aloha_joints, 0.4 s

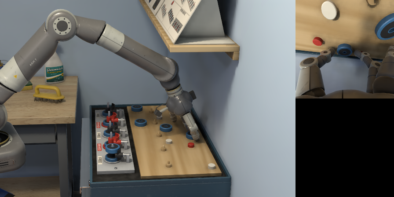R joints 5 37 -14 84 4 42 -111, 772 -178 38, 40 -10 -91, 23 97 0, 60, tips 0 -43 176, 30 124 157, 0 41 178, -30 122 159. Torso joints 744. Base. Camera -168 -1582 799, 44 83 -35, 89 -46 2
[0.084, 0.649, -0.238, 1.469, 0.065, 0.726, -1.940, 0.40, 0.000, -0.043, 0.176, 0.030, 0.124, 0.157, 0.000, 0.041, 0.178, -0.030, 0.122, 0.159, 0.744, 0.000, 0.000, 0.000]

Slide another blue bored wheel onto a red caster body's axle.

[0.085, 0.648, -0.237, 1.472, 0.066, 0.723, -1.941, 0.34, 0.000, -0.038, 0.176, 0.030, 0.123, 0.157, 0.000, 0.036, 0.178, -0.030, 0.124, 0.157, 0.744, 0.000, 0.000, 0.000]
